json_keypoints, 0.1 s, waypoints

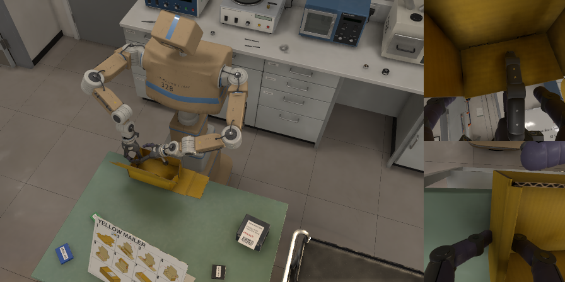R 436 -122 897, 18 14 -98, -1 99 14, 2, tips 0 -8 143, 0 11 145. L 404 -104 944, 5 -87 -49, 99 -4 16, 100, tips 0 59 146, 0 -58 147. Base. Camera 1348 585 2506, -58 -19 -79, -32 95 1
{"right": {"points": [414.8, -138.2, 1014.4, 435.9, -132.9, 895.9, 435.7, -111.0, 898.8], "thumb": [0.0, -8.1, 143.4], "index": [0.0, 10.6, 144.8]}, "left": {"points": [398.5, 0.3, 1003.0, 463.3, -106.3, 953.6, 344.8, -101.5, 934.0], "thumb": [0.0, 59.0, 146.4], "index": [0.0, -57.7, 146.9]}, "base": [0.0, 0.0, 0.000]}

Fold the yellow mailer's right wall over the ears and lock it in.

{"right": {"points": [414.8, -137.9, 1013.4, 435.9, -131.8, 895.0, 435.7, -112.0, 897.7], "thumb": [0.0, 20.0, 125.0], "index": [0.0, -31.4, 112.8]}, "left": {"points": [409.0, 0.0, 998.2, 473.5, -106.2, 946.8, 353.5, -101.1, 929.1], "thumb": [0.0, 58.9, 146.5], "index": [0.0, -58.3, 146.1]}, "base": [-0.1, -0.4, 0.000]}
